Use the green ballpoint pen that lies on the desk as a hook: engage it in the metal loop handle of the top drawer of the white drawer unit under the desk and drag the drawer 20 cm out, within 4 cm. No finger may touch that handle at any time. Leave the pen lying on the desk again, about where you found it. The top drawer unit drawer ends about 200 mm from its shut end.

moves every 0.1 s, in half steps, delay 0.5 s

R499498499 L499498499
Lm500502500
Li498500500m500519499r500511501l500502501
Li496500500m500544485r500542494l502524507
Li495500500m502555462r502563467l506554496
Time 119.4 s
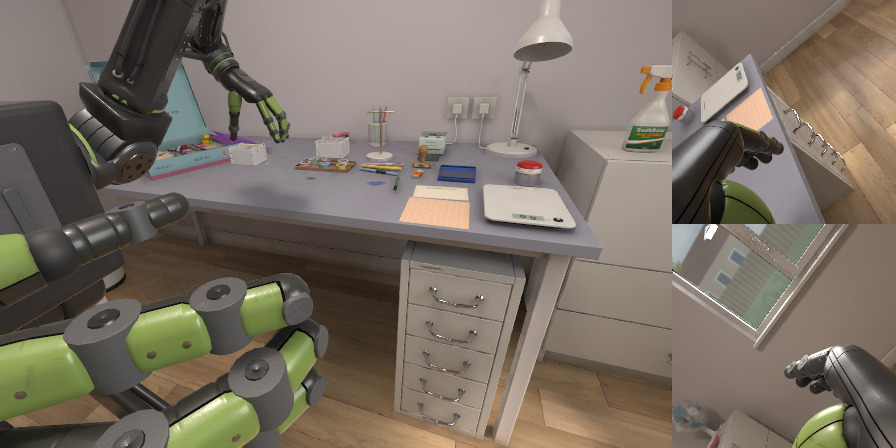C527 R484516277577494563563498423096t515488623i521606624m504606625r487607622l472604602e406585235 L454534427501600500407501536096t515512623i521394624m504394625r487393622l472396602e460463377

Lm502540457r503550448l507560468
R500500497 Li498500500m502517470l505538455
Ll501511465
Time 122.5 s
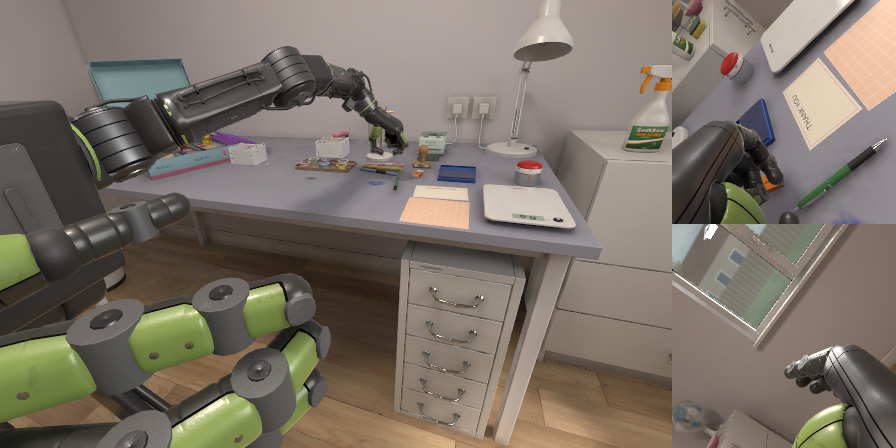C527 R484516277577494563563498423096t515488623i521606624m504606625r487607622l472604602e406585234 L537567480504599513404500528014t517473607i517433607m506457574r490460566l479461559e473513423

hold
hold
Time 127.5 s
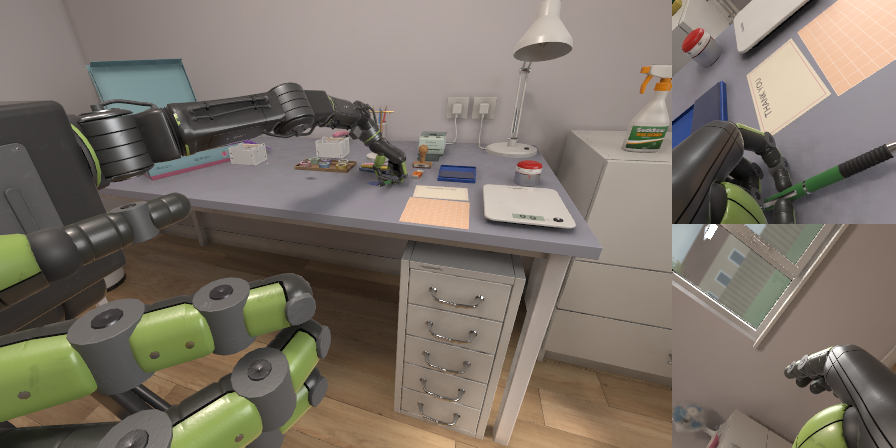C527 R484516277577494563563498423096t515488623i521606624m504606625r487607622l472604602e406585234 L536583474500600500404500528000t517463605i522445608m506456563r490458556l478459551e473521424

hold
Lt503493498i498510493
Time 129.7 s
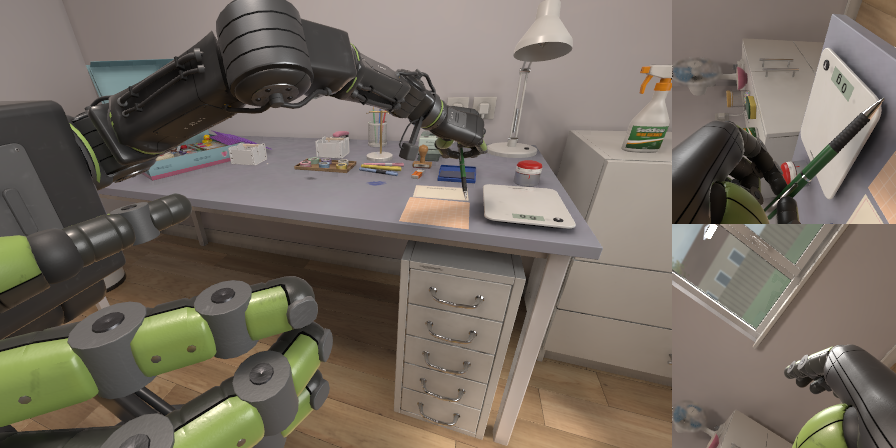C527 R485517277577494563563498423096t515488623i521606624m504606625r487607622l472604602e406585235 L568551416529565570406505535000t520463605i519445607m506454562r490457555l478458550e478498345

L517552435537496489500t501489495i503511492e492582477
L509558449537496489500i502512492e499580493
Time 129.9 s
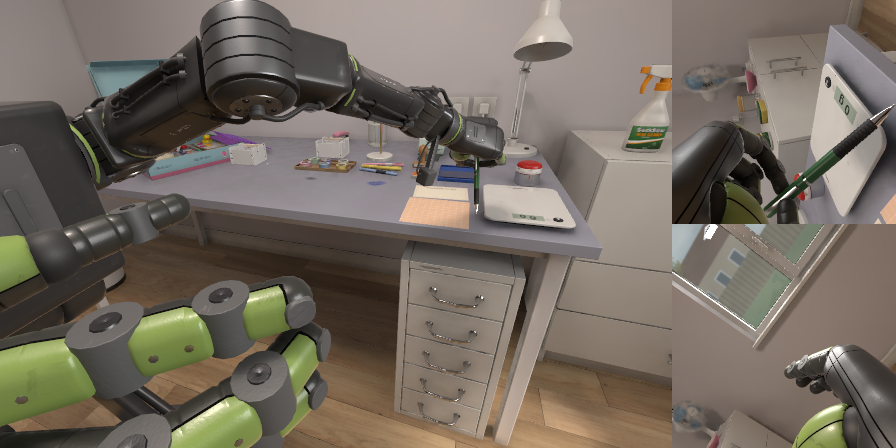C527 R484516277577494563563498423096t515488623i521606624m504606625r487607622l472604602e406585235 L572554406530554578406504533000t520464606i519445607m506455562r490456555l478458550e476503337

L503562460537498489500t500492497i501509494e503574506
L493568476535498490500t500491496e507572516
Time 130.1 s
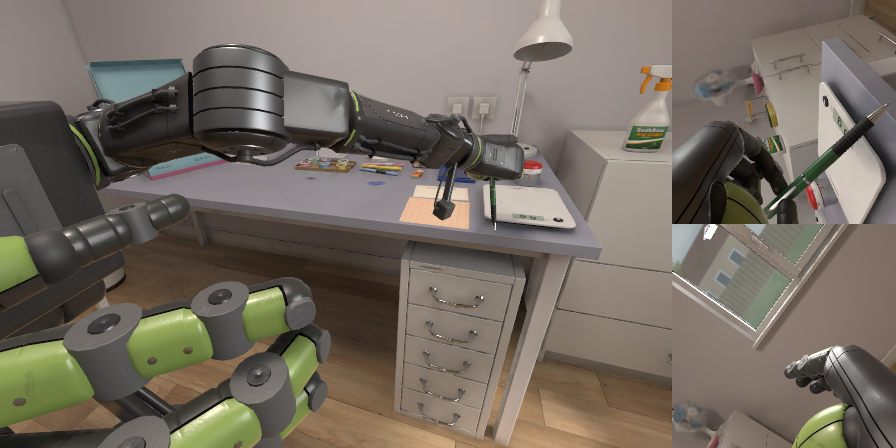C527 R485517277577494563563498423096t515488623i521606624m504606625r487607622l472604602e406585235 L576558397529543586405503531000t520464606i519445607m506455562r490456555l478458550e475513331

L486566489535498490500e506572523
L476568504537498489500t501492497e503576528
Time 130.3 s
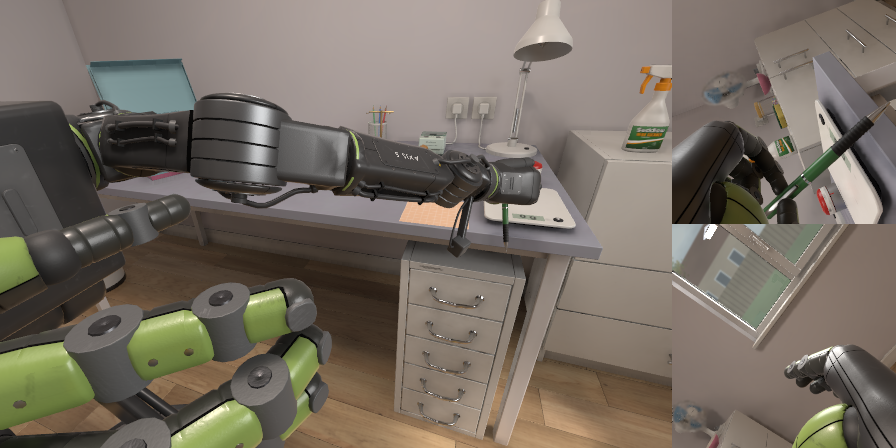C527 R484516277577494563563498423096t515488623i521606624m504606625r487607622l472604602e406585235 L577564390529530591404502530000t520464605i519445607m506455562r490457556l478458551e474522329

L467568521537500489500e504578535
L460568537537502489500t501491496i502510493e498574541
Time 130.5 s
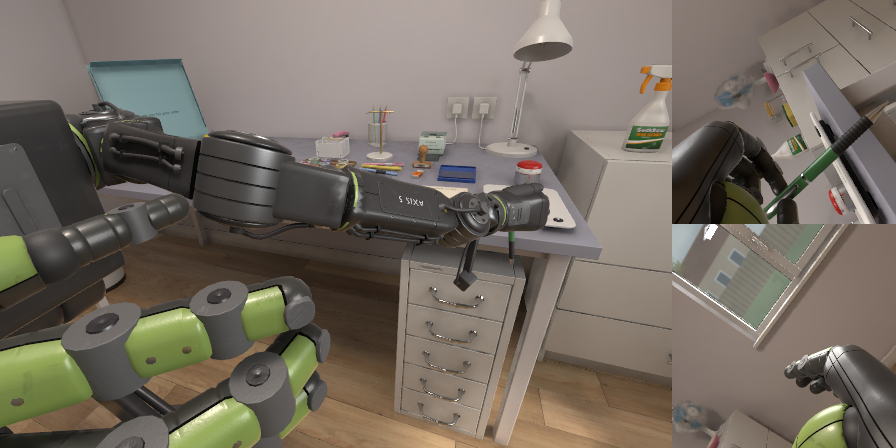C527 R484517277577494563563498423096t515488623i521606624m504606625r487607622l472604602e406585235 L578571385529516595404502529000t520464606i519445607m506455562r490457556l478458551e474530329

L453564547534502489500t500492496i502509494e504570550
L456556547527502490500t500491496i501510493e501558550
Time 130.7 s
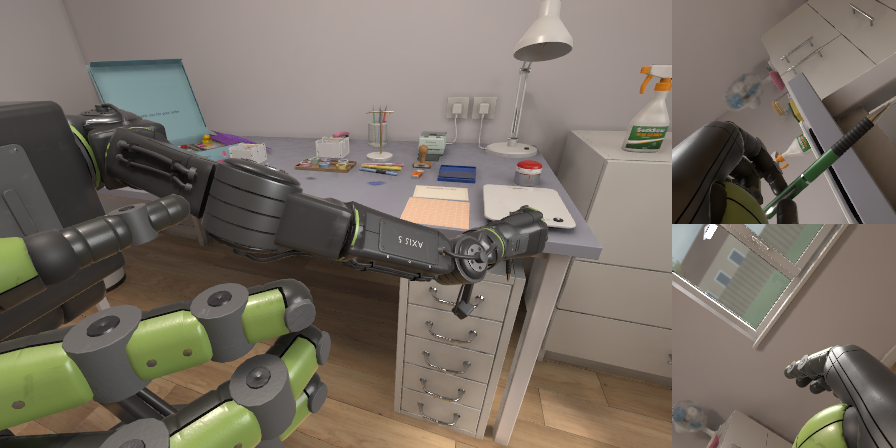C527 R484516277577494563563498423096t515488623i521606624m504606625r487607622l472604602e406584235 L577578384528502596404501528000t519464606i519445607m506455562r490457556l478458551e475538331

L467536538520502492500t501488494i500512491e501542541
L480518523513502496500t502489495e501524527
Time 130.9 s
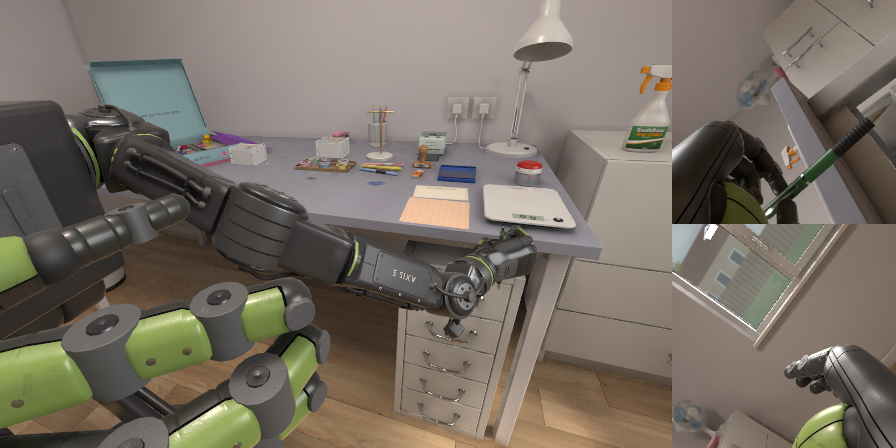C527 R484517277577494563563498423096t515488623i521606624m504606625r487607622l472604602e406585235 L573585386528487595404501528000t519464606i519445607m506455562r490457556l478458551e475546335

L491504508t502492497i500509494
Lt502491496i501510493
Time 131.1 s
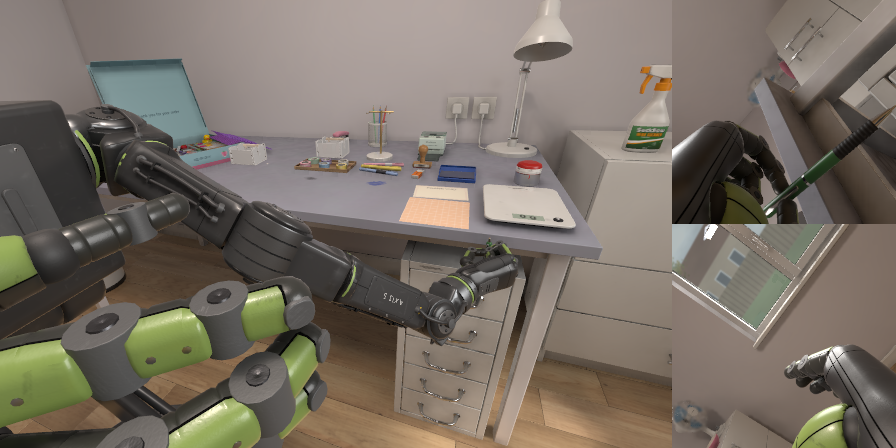C527 R484516277577494563563498423096t515488623i521606624m504606625r487607622l472604602e406585235 L570590389528477593404502529000t519464606i521445607m506455562r490457556l478458551e475550337

Lt501492497
hold
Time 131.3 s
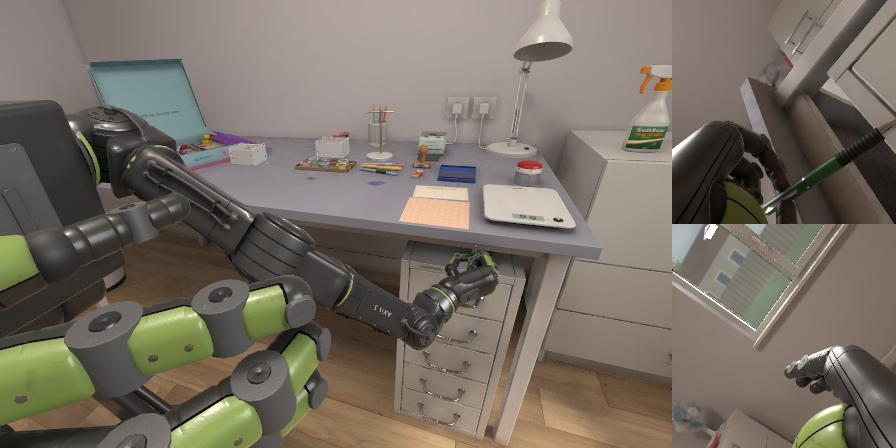C527 R484516277577494563563498423096t515488623i521606624m504606625r487607622l472604602e406585234 L565596395527466590405502530000t518464606i521445607m506455562r490457556l478458551e475558344

Lt502492496i502508494
L499496501
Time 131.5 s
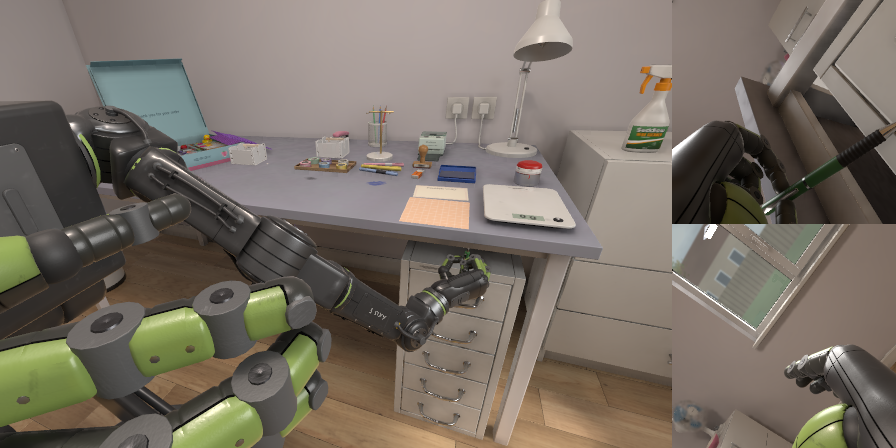C527 R484516277577494563563498423096t515488623i521606624m504606625r487607622l472604602e406584235 L564597396528464589405502531000t519464606i522445607m506455562r490457556l478458551e475559345

L500496503
hold
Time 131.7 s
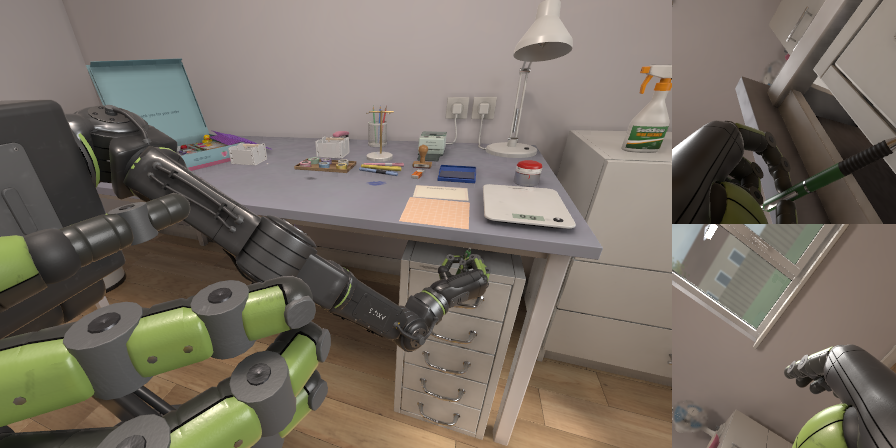C527 R484516277577494563563498423096t515488623i521606624m504606625r487607622l472604602e406585235 L564597396528464589405502531000t519464606i520445607m506455562r490457556l478458551e475559345

hold
hold
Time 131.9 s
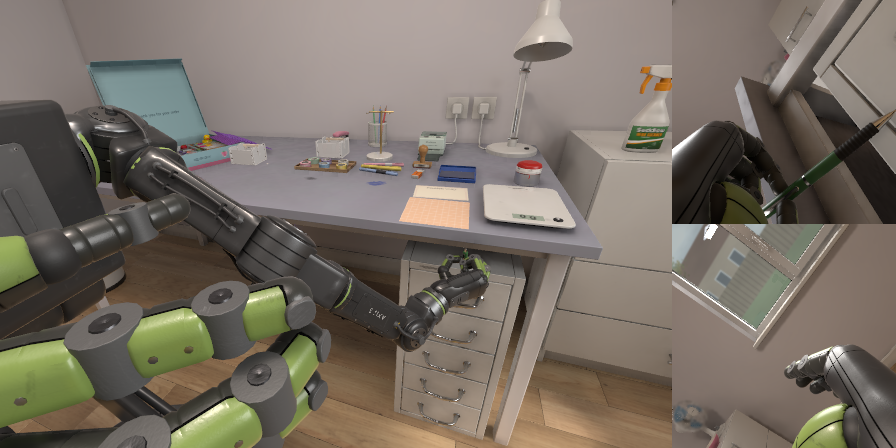C527 R484517277577494563563498423096t515488623i521606624m504606625r487607622l472604602e406585235 L564597396528464589405502530000t519464606i519445607m506455562r490457556l478458551e475559345

L491510511497508503500
L486524523497516506500e500498500
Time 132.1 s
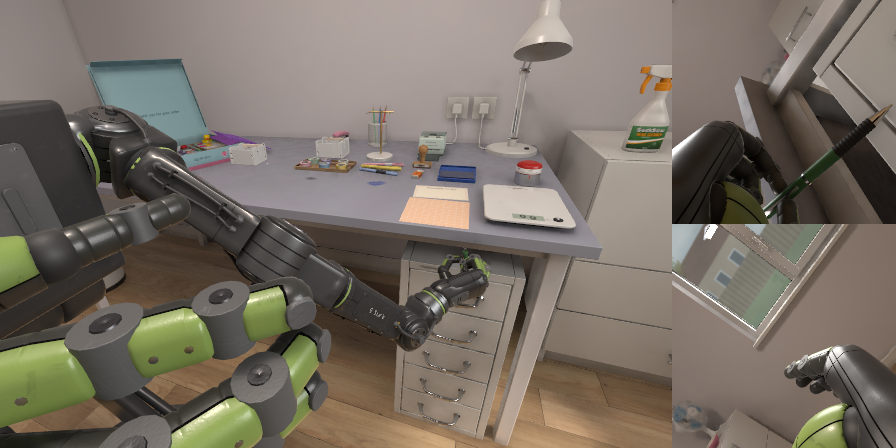C527 R484517277577494563563498423096t515488623i521606624m504606625r487607622l472604602e406585235 L564597396528464589405502530000t520464606i519445606m506455562r490457556l478458551e475559345

L483536528497522508500e504500510
L486544525497524511500e507504518
L493556521496526513500t500492497i502509495e506514534
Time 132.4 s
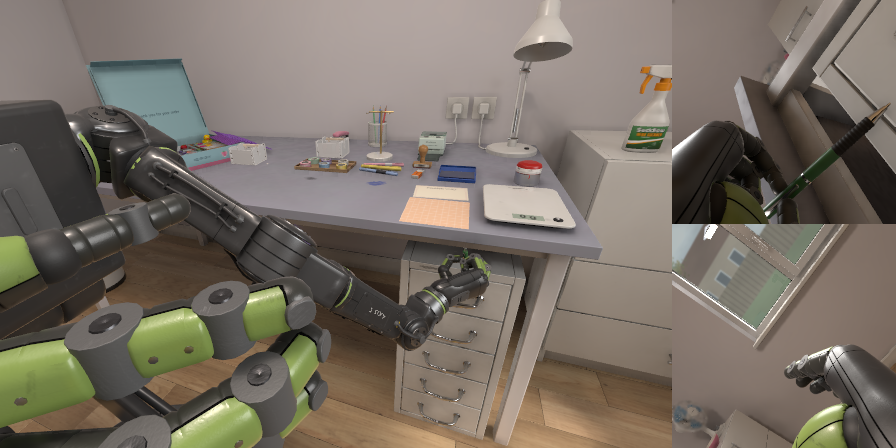C527 R484517277577494563563498423096t515488623i521606624m504606625r487607622l472604602e406585235 L564597396528464589405502530000t520464606i519445606m506455562r490457556l478458551e475559345

L503560514493528513500e496532535
L504558510493528510500t500491496i502510494e484546532
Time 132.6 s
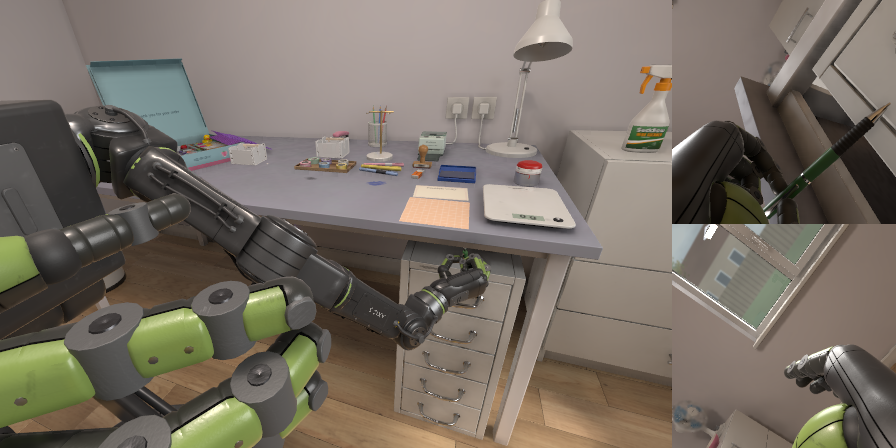C527 R484517277577494563563498423096t515488623i521606624m504606625r487607622l472604602e406585235 L563599398532465588406501534000t520464606i519445606m506455562r490457556l478458551e475559345

L503558506496526510500e481550535
L503548503501524507500t500492496i501509494
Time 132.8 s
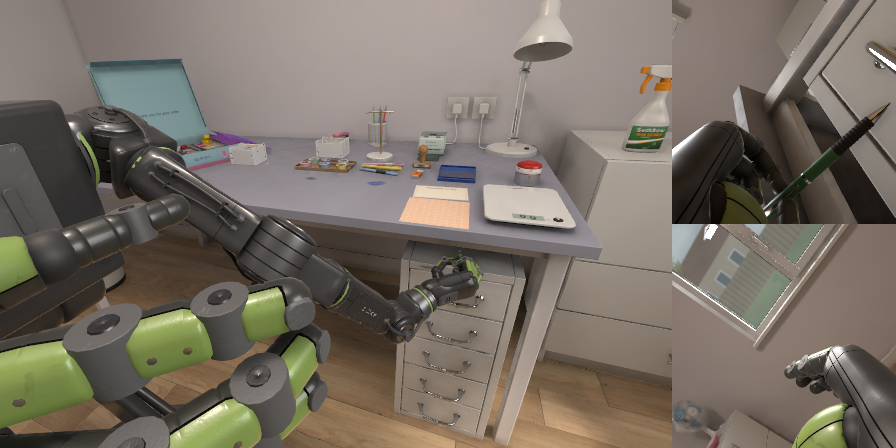C527 R484517277577494563563498423096t515488623i521606624m504606625r487607622l472604602e406585234 L562603401540468586409498542000t520464606i519445606m506455562r490457556l478458551e476559347

L500538500507520501500t501491496i502510494
L496524493516514499500
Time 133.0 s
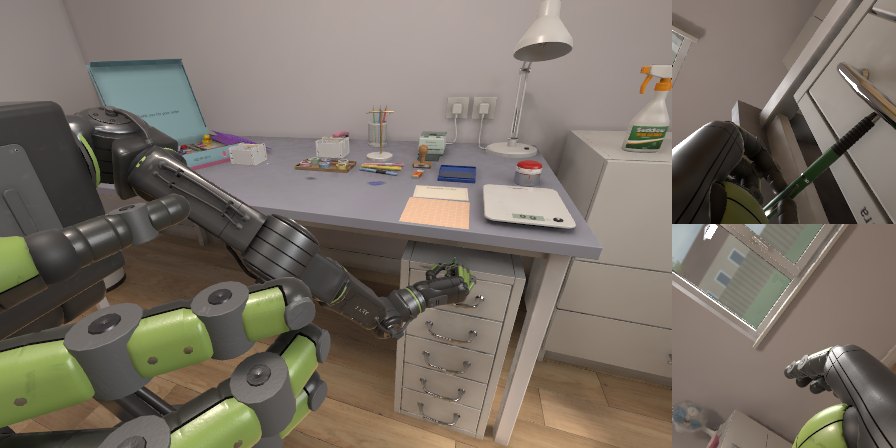C527 R484516277577494563563498423096t515488623i521606624m504606625r487607622l472604602e406584235 L562610403550471582414495551000t520464606i520445607m506455562r490457556l478458551e476563351

L494512489524510496500t501492496i502509494
L494502486520508494500
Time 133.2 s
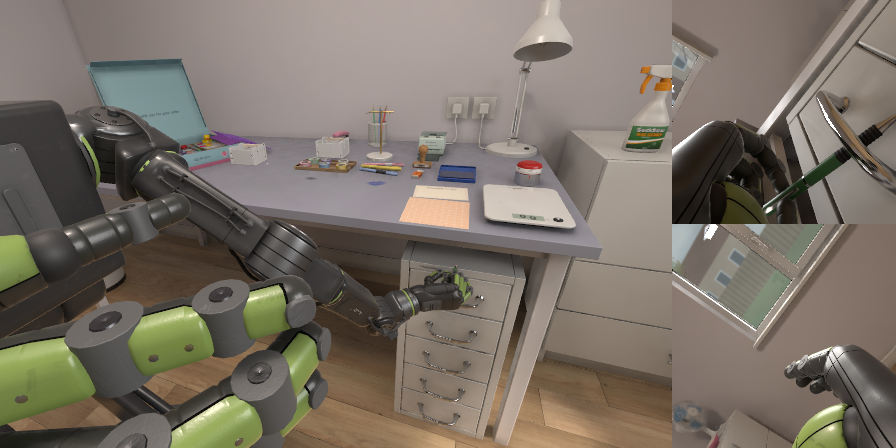C527 R484517277577494563563498423096t515488623i521606624m504606625r487607622l472604602e406585235 L563617403559475577420493560000t519464606i519445607m506455562r490457556l478458551e474568355

L492500486513504496500
L493496484506500497500
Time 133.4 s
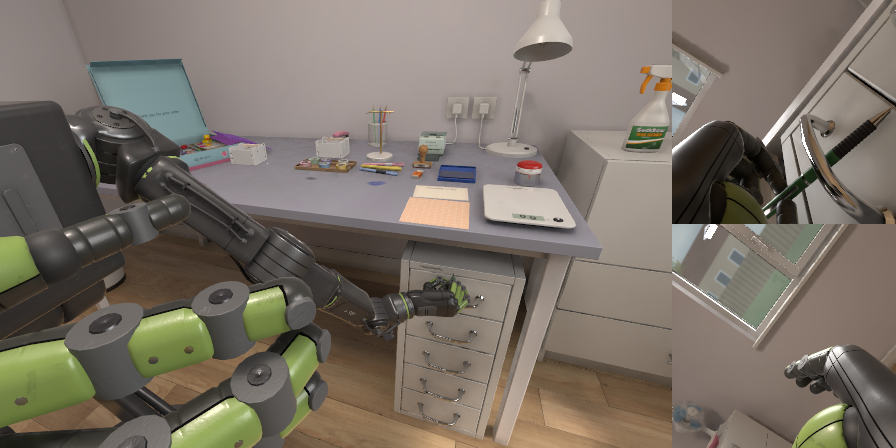C527 R484517277577494563563498423096t515488623i521606624m504606625r487607622l472604602e406585234 L563622403566476571425490566000t519464606i519445607m506455563r490457556l478458551e472573360

L494498483t501490495i500510493
L493498482t501488494i500512492
